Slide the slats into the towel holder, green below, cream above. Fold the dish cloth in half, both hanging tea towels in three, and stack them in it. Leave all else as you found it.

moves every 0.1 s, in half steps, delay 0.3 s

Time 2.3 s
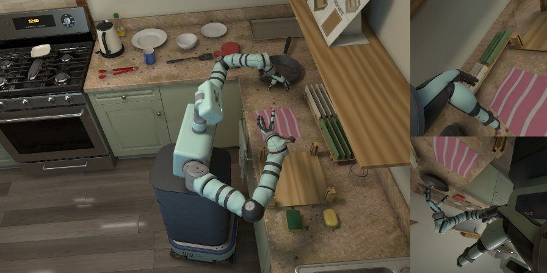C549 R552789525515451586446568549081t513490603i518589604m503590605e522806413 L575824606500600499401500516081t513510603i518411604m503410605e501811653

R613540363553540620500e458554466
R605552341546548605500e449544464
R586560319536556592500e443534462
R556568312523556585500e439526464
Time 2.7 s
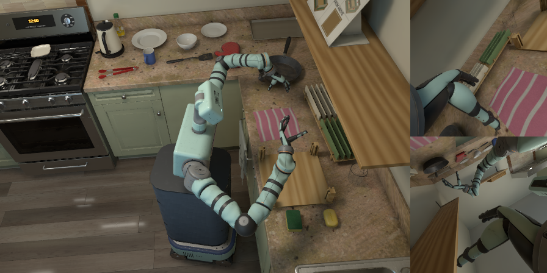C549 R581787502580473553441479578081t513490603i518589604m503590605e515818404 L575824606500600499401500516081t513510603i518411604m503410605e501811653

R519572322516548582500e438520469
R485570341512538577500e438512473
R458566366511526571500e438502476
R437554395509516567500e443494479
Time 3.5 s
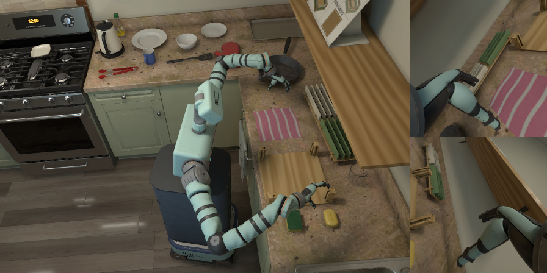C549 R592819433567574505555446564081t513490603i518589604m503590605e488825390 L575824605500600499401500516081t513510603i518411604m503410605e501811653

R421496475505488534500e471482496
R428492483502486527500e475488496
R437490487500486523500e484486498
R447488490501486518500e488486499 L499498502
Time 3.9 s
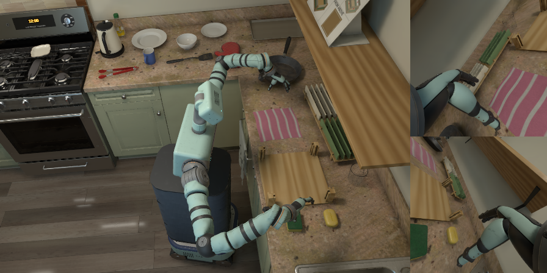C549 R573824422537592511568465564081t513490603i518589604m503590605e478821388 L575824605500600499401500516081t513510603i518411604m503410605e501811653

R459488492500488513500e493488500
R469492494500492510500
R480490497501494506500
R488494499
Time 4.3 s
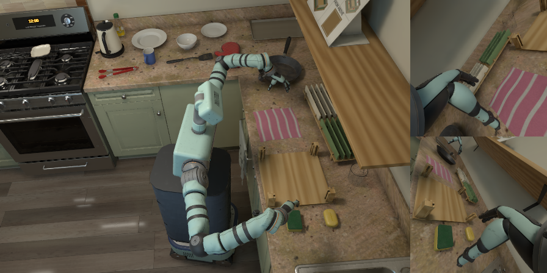C549 R560823419521597515567474570081t513490603i518589604m503590605e472819387 L575824605500600499401500516081t513510603i518411604m503410605e501811653

R494498501
hold
hold
hold
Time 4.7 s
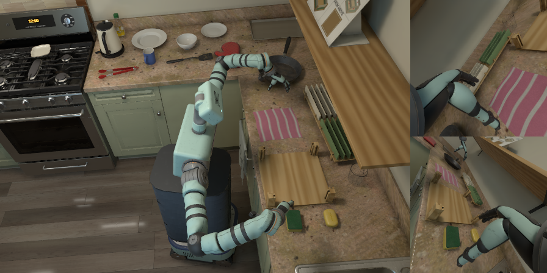C549 R555821418515597517564478574081t513490603i518589604m503590605e471817387 L575824606500600499401500516081t513510603i518411604m503410605e501812653

hold
hold
R494494501
hold
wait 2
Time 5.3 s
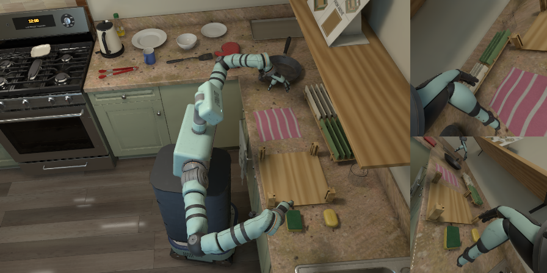C549 R554822418514598517564478574081t513490603i518589604m503590605e471817387 L575824606500600499401500516081t513510603i518411604m503410605e501812653

B501503494
B503509479
B506515462
B508520452
B508520453
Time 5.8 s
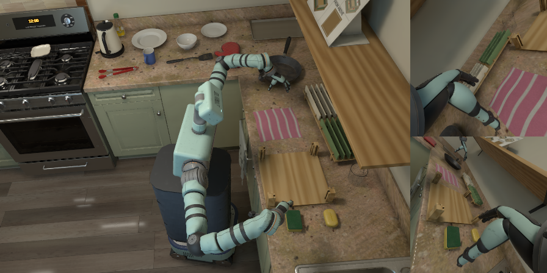C549 R553821418514598517564478573081t513490603i518589604m503590605e470817388 L576824605500600499401500517081t513510603i518411604m503410605e502812653

B507515463
B504508481
hold
hold
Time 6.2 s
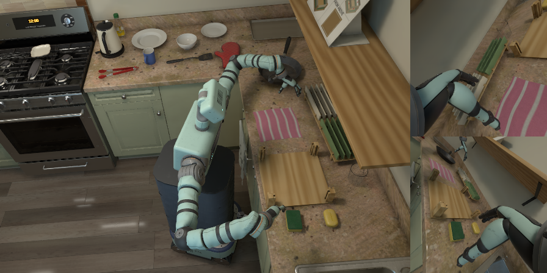C549 R544821414516598515573478564081t513490603i518589604m503590605e457817394 L590824596499600499405500530081t513510603i518411604m503410605e523811653

hold
hold
hold
hold
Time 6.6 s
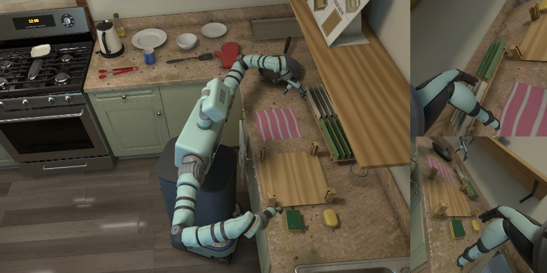C549 R541821412517598514576478562081t513490603i518589604m503590605e453817396 L593824593500600500406500533081t513510603i518411604m503410605e529812653

hold
hold
hold
Le506508499
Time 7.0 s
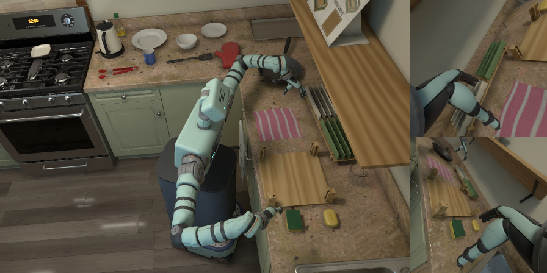C549 R541821413517598514576478562081t513490603i518589604m503590605e454817396 L594824594499600499406500533081t513510603i518411604m503410605e529811653

Le519524494
Le525538494
Le527536490
Le527536488
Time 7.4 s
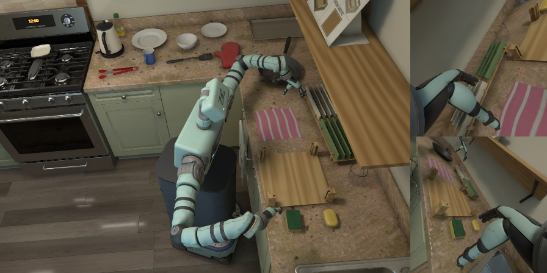C549 R541821413517598514576478562081t513490603i518589604m503590605e454817396 L593824593500600499406500533081t513510603i518411604m503410605e529812653

L502498497500498500500t500495501i500505501m500506500e524524488
L510502487500496500500t500489501i500511501m500511500e521504488
Re501504498 L519506474500492500500t500489501i500512501m500512500e518480489
L529510464500488500500t500488500i500511500m500512500e522468487
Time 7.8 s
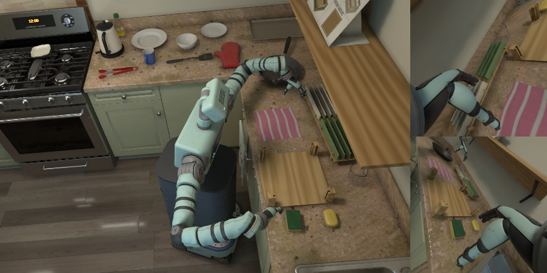C549 R541821413517598514576478562081t513490603i518589604m503590605e454817396 L594824594500600499406500533081t513510603i518411604m503410605e535821651

L541510456500484497500t500489500i500511500m500512500e531464478
L551516446500480497500t500488500i500511500m500512500e556480462
L554520438498478499500t500488500i500511500m500512500e577514445
L558520436498478499500t500489500i500512500m500512500
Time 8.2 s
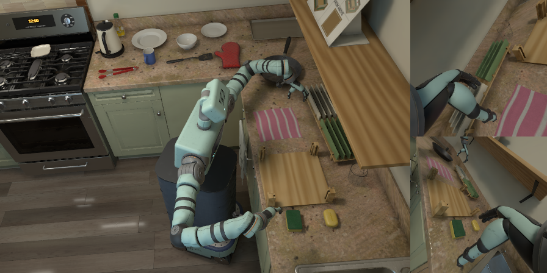C549 R541821413517598514576478562081t513490603i518589604m503590605e454817396 L598826588499600500404499527061t513498605i518424606m504424605e539817648

L558518433500478497500t500490500i500506500m500505500
L555520434500478497500t500497500i500506500m500505500
L554520435498480496500t500496500m500504500
L555522437500480497500t500497499i500505499m500502499
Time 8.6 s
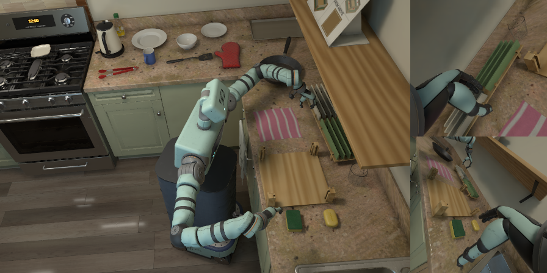C549 R541821413517598514576478562081t513490603i518589604m503590605e454817396 L611830575498600500401498511033t513484605i518439606m504439605e554817637

L556530439500482497500t501487496i500510497m500505498
L554542445500486497500t500498500i500502500m500501500
L547548458500492497500t500493499i500504499m500503500e523542440
L537548470t499505502i500495501m500499501
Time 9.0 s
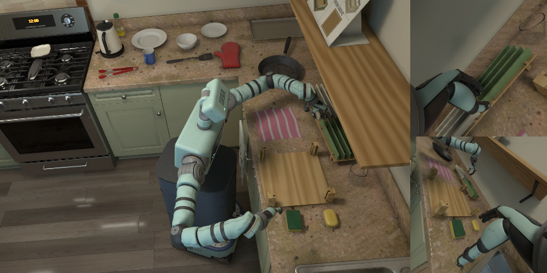C549 R541821413517598514576478562081t513490603i518589604m503590605e453817396 L624836561499600501400499495021t513478605i518445606m504444605e568820620

L526542482
L517530488
L510518493t500502500m500499500
hold
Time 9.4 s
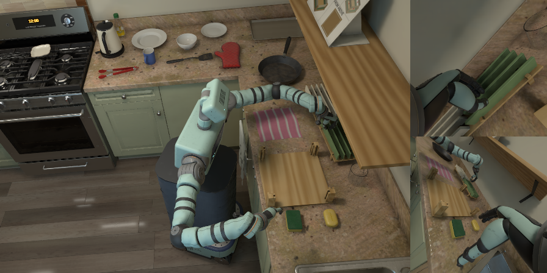C549 R541821412517598514576478562081t513490603i518589604m503590605e453817396 L634846550499600501401499488011t513472604i518449604m504447605e573827607

L499500502
hold
hold
hold
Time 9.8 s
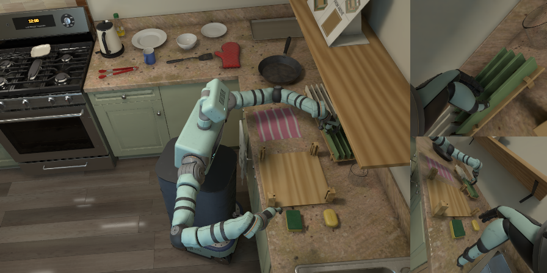C549 R541821413517598514576478562081t513490603i518589604m503590605e453817396 L637851548500600501401500488019t512476605i518445605m504445605e574830604

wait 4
L498494503
L496494505
hold
hold
hold
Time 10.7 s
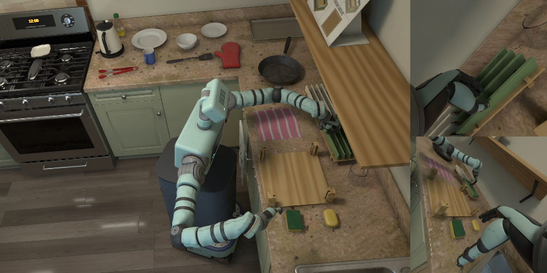C549 R541821413517598514576478562081t513490603i518589604m503590605e453817396 L637850548500600500401500488019t512477604i518445605m504445605e574830604

L506498502t501498500i500501500
L515498504t501491498i500505499m500503499
L525498504t500497500i500501500m500501500
L534498505t501491497i500505498m500503499
L544498508t500503501i500499501m500500501
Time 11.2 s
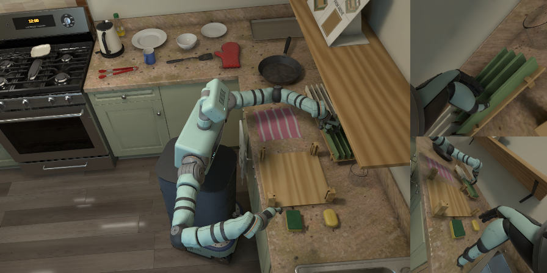C549 R541821413517598514576478562081t513490603i518589604m503590605e453817396 L638850549500600500401500488019t512476604i518445605m504445605e574830604

L551498509
L552498507498498499500
L552498507
L544500508
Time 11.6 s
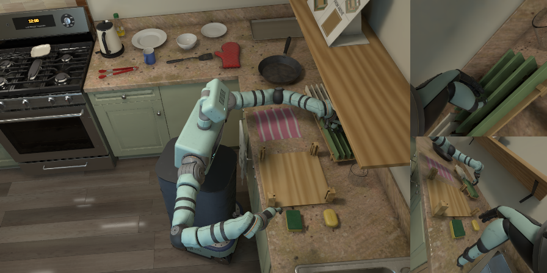C549 R541821413517598514576478562081t513490603i518589604m503590605e453817396 L644851549500600500401500488008t513469603i518449604m504447604e575829600

L534504508
L519508504
L506510502
L499508502
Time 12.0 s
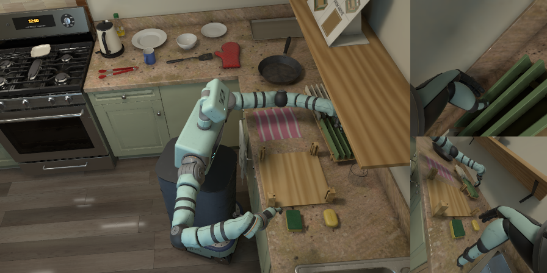C549 R541821412517598514576478562081t513490603i518589604m503590605e453817396 L657851551499600500401499487015t513474604i518447606m504446606e577827592

hold
hold
L499496502
hold
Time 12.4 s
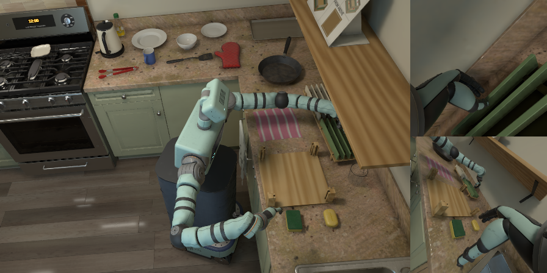C549 R541821413517598514576478562081t513490603i518589604m503590605e453817396 L660854551500600500401500487015t513474605i518447606m504446606e577827590

hold
hold
L496502502
L496506502
L498508503
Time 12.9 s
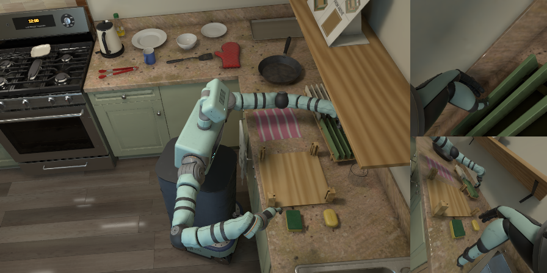C549 R541821412517598514576478562081t513490603i518589604m503590605e453817396 L661854551500600500401500487015t513474605i518447606m504446606e577827590

L498510503
L496510502
L496508502
L498506503
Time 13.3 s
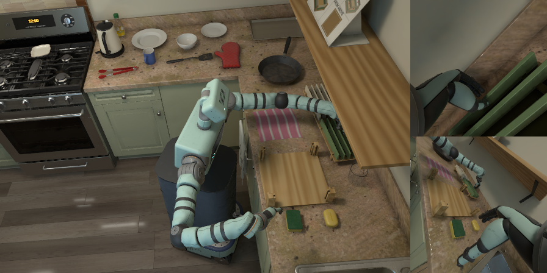C549 R541821413517598514576478562081t513490603i518589604m503590605e453817396 L660856551500600500401500487015t513474605i518447606m504446606e577828590

L496508502
L496508502500502500500
hold
L498498503500500500500
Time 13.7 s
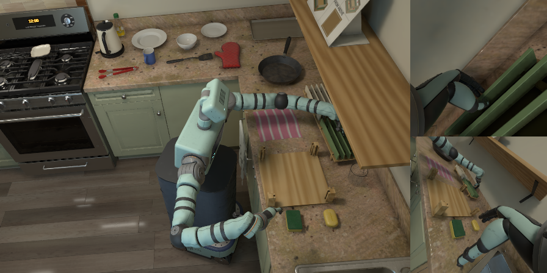C549 R541821413517598514576478562081t513490603i518589604m503590605e453817396 L660858551500600500401500487015t513474605i518447606m504446606e577829590

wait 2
Lt500497500i500504500m500503500
Lt500495500i500506500m500506500
Lt500495500i500506500
Lt500495500i500507500m500506500
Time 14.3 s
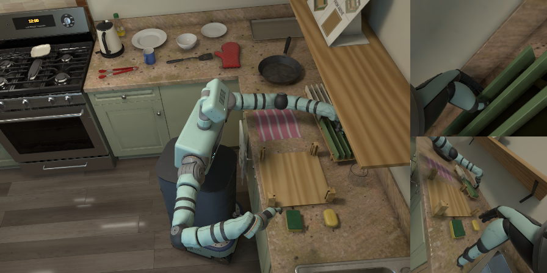C549 R541821413517598514576478562081t513490603i518589604m503590605e453817396 L660859551500600500401500488015t513474605i518447606m504447606e576830591

Lt499500500i500504500m500506500
Lt500492497i499507497m500503498
Lt503475489i498517491m500507495
Lt506461477i498523486m501510493
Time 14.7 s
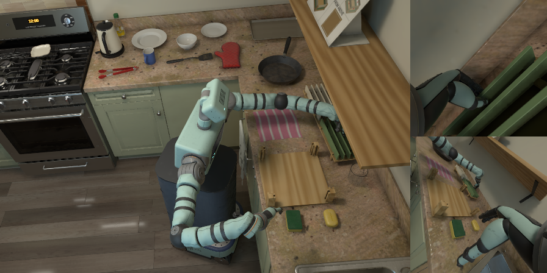C549 R541821413517598514576478562081t513490603i518589604m503590605e453817396 L660859551500600500401500488005t513471605i518453607m503453606e576830591

Lt506459473i497526483m501512493
Lm501513493
Li497528483
Lt506462475
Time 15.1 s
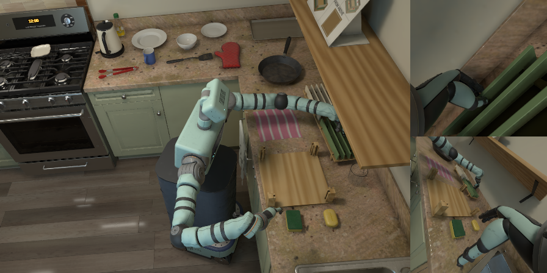C549 R541821413517598514576478562081t513490603i518589604m503590605e453817396 L660859551500600500401500488002t513469604i520455606m504454605e576830591

hold
hold
L496488502
L496480502
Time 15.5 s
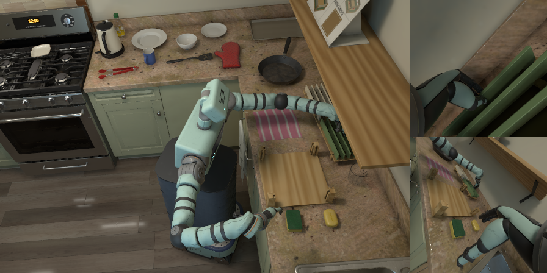C549 R541821413517598514576478562081t513490603i518589604m503590605e453817396 L660859551500600500401500488001t512468604i517455606m500454605e576830591

L496468502
L496458502
L494450501
L490444500
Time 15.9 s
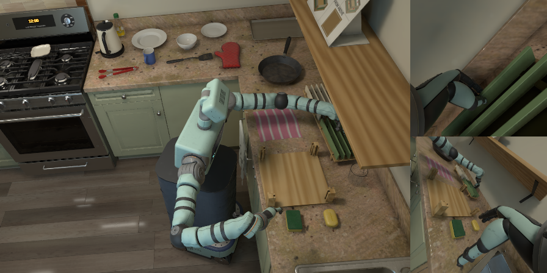C549 R541821413517598514576478562081t513490603i518589604m503590605e453817396 L660857551500600500401500488001t512468604i517455606m500454605e577829591

L480438490
L470442477
L460462460
L453484447500502500500
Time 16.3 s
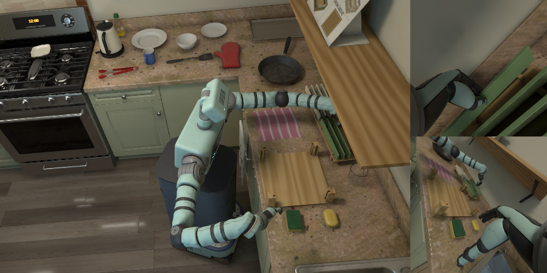C549 R541821413517598514576478562081t513490603i518589604m503590605e453817396 L659846550500600500401500488001t512468604i517454606m500454605e577824590

L450494440e500502483
L451498438499502502500
L450498440499502502500i498529482m504514492
L450498440
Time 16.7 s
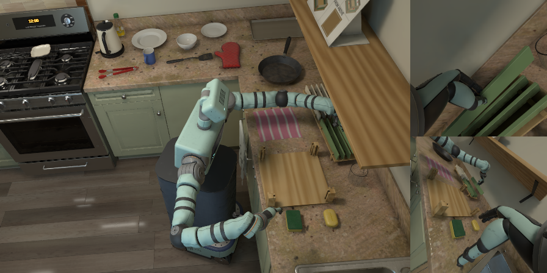C549 R541821413517598514576478562081t513490603i518589604m503590605e453817396 L650839540501600500401501489001t512468604i517454606m501454605e577823588

L452496441500504500500
L452496441
L452498441500502503500
L452498441500502503500
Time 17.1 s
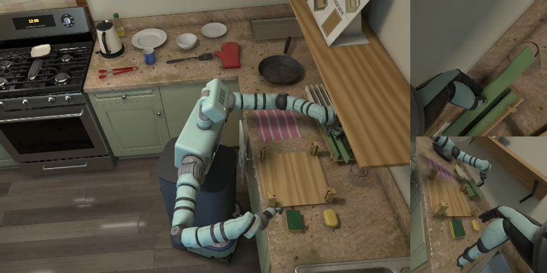C549 R541821412517598514576478562081t513490603i518589604m503590605e453817396 L641839528500600500401500490001t512468604i518455606m502454605e577823583

L452496441500502500500
L451496443
L456498449499502502500
L462502457499504502500
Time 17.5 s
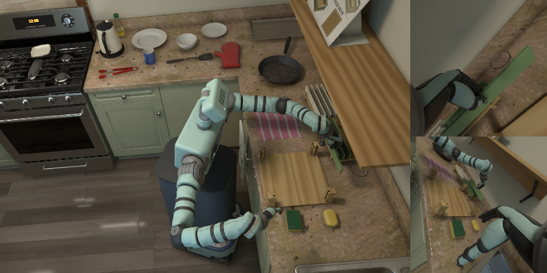C549 R541821412517598514576478562081t513490603i518589604m503590605e453817396 L629839512500600501400500492001t512468604i518455606m502454605e577823575

L474512471
L483520482
L492520494
L496516502
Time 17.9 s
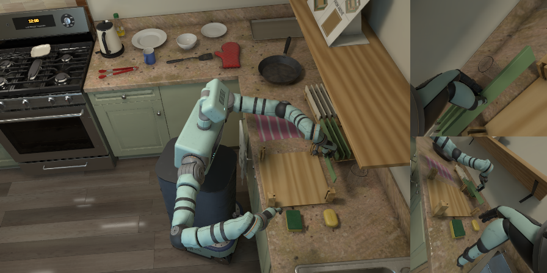C549 R541821412517598514576478562081t513490603i518589604m503590605e453817396 L620840501500600500400500494001t512468604i518455606m502454605e576823567

L496508505
L498500503
hold
hold
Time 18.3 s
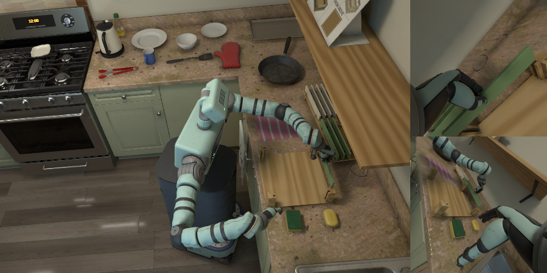C549 R541821412517598514576478562081t513490603i518589604m503590605e453817396 L619845499499600500400499494001t512468604i518455606m502454605e576825566

hold
L498498503499500494500
L498500503500500490500
L499502504500502490500
L499502504502502491500
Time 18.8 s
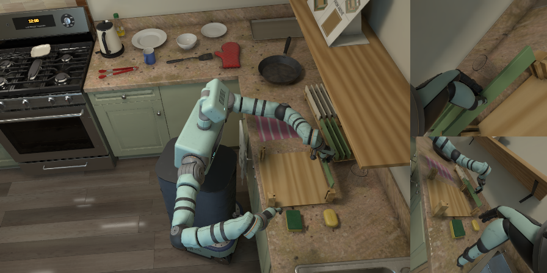C549 R541821412517598514576478562081t513490603i518589604m503590605e453817396 L619845499500600500400500494001t512468604i518455606m502454605e576826566

L498500503501500496500
hold
hold
L498500503
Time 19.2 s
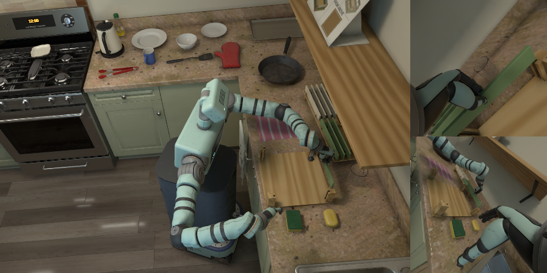C549 R541821412517598514576478562081t513490603i518589604m503590605e453817396 L619846499507600501400507495001t512468604i518455606m502454605e576827567

L498504503
L498506503
L498506503
L498508503i498530481
L498508503
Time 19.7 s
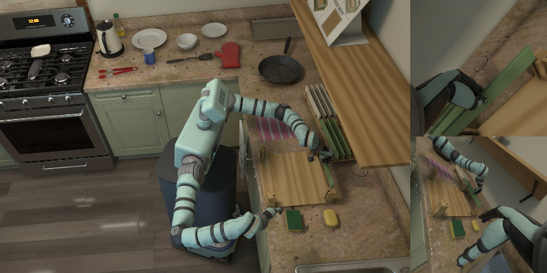C549 R541821412517598514576478562081t513490603i518589604m503590605e453817396 L619847499507600501400507495001t512468604i518455606m502454605e576828568

L498508503
L498508503
L498508503
L498508503
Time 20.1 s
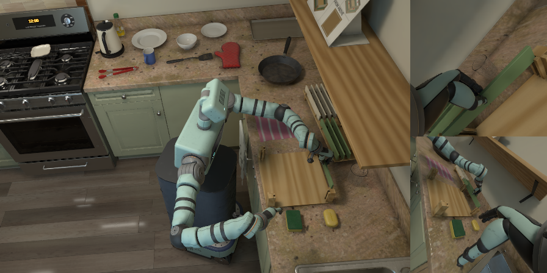C549 R541821412517598514576478562081t513490603i518589604m503590605e453817396 L619850499507600501400507495001t512468604i517455606m502454605e576829568

L498506503
L499506504
L499508504
L499510504
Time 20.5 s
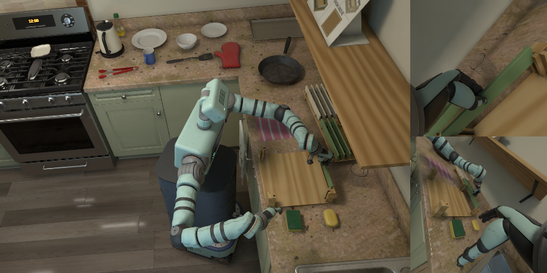C549 R541821412517598514576478562081t513490603i518589604m503590605e453817396 L619852499507600500400507495001t512468604i517455606m502454605e575831568

L498510506
L498508503498500499500
L498508503
L498508503
